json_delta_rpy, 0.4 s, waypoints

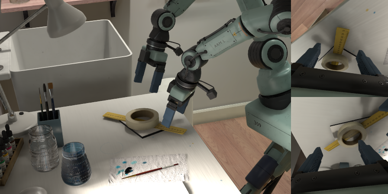R 325 -330 123, 35 0 -94, 0 100 0, 94. L 313 -180 61, 17 -30 -94, 87 50 0, 94. Camera 1067 986 790, -44 -79 -43, -86 51 -5

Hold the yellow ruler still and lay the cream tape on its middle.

{"right": {"position": {"x": -27.4, "y": -1.7, "z": 18.0}, "rotation": {"roll": 0.1, "pitch": 0.9, "yaw": 0.1}}, "left": {"position": {"x": -15.2, "y": 25.6, "z": 51.3}, "rotation": {"roll": 0.1, "pitch": -0.2, "yaw": -0.2}}}
